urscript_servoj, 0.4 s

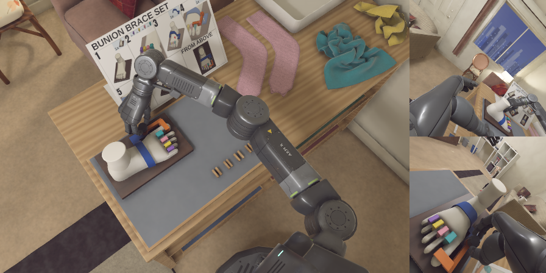R joints 106 30 -75 36 114 -91 -75, 673 -260 76, 0 0 -100, 12 99 0, 22, tips 15 26 124, 23 64 125, 6 63 125, -10 40 65, -21 39 59. L joints 46 63 -3 116 -80 49 -113, 526 227 238, 11 -97 -21, -99 -12 2, 96, tips 15 12 123, 21 -106 124, 4 -106 125, -13 -107 122, -28 -104 102. Torso joints 128. Base. Camera 277 48 1019, 20 -36 -91, -87 -49 0
servoj([1.8530, 0.5285, -1.3097, 0.6284, 1.9933, -1.5951, -1.3042]) # right
rq_move(197) # right
set_thumb([0.015, 0.026, 0.124]) # right
set_index([0.023, 0.064, 0.125]) # right
set_middle([0.006, 0.063, 0.125]) # right
set_ring([-0.010, 0.040, 0.065]) # right
set_little([-0.021, 0.039, 0.059]) # right
servoj([0.7971, 1.1026, -0.0599, 2.0206, -1.4036, 0.8497, -1.9702]) # left
rq_move(0) # left
set_thumb([0.015, 0.012, 0.123]) # left
set_index([0.021, -0.106, 0.124]) # left
set_middle([0.004, -0.106, 0.125]) # left
set_ring([-0.013, -0.107, 0.122]) # left
set_little([-0.028, -0.104, 0.102]) # left
set_torso([0.128])
set_base([0.000, 0.000, 0.0000])

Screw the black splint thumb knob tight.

servoj([1.8207, 0.7177, -1.3294, 1.0249, 1.8784, -1.2993, -0.7693]) # right
rq_move(242) # right
set_thumb([0.017, 0.048, 0.118]) # right
set_index([0.023, 0.053, 0.122]) # right
set_middle([0.006, 0.053, 0.121]) # right
set_ring([-0.010, 0.040, 0.061]) # right
set_little([-0.020, 0.039, 0.054]) # right
set_base([0.000, 0.000, 0.0001])
